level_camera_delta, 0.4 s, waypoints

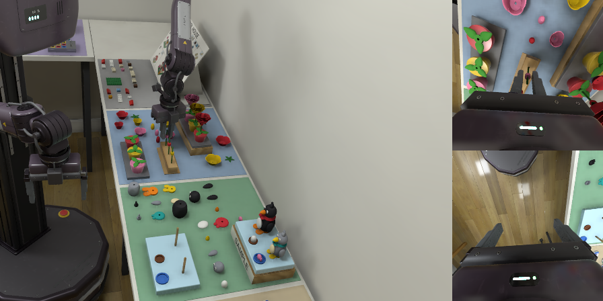R -296 802 805, 0 100 0, 97 0 26, 110. L -68 896 1265, -1 100 0, 83 1 56, 18. Base. Camera 975, 10 59 80, 99 -16 0

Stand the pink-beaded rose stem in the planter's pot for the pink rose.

R500500500 L500500501500500500494 B500500500
